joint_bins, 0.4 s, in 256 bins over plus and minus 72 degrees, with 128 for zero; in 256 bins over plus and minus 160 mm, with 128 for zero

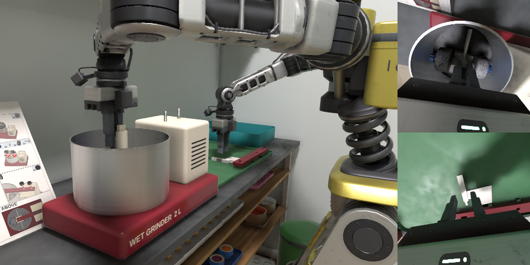R joints 82 48 -108 93 -97 66 48, 454 -248 55, 0 0 -100, -1 -100 0, 32. L joints 95 59 -100 98 -88 84 39, 457 303 190, 0 0 -100, 0 -100 0, 11. Torso joints 424. Base. Camera -46 781 348, 50 -84 -20, -86 -51 3

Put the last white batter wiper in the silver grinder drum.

120 122 128 115 127 122 123 74 128 128 128 128 128 128 128 0 128 128 128 128
